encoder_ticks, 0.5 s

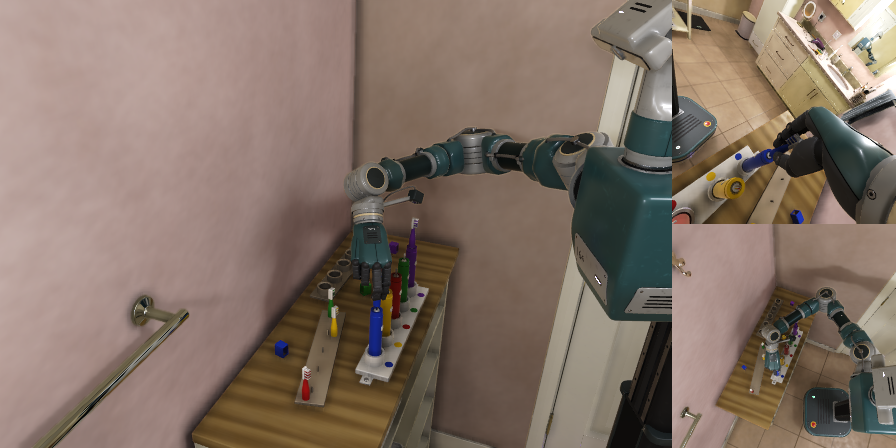R joints 55 65 -61 109 111 -70 -63, 426 -165 1053, -1 6 -100, -11 99 6, 5, tips 16 35 124, 24 53 126, 6 56 125, -10 43 56, -22 42 51. Torso joints 828. Base. Camera 489 792 1703, 2 -89 -46, -100 -3 1
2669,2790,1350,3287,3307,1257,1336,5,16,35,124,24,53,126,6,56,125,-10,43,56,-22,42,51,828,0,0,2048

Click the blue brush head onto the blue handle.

2648,2782,1341,3272,3294,1271,1316,0,19,54,117,21,42,122,6,45,120,-11,43,56,-22,42,50,828,0,0,2048
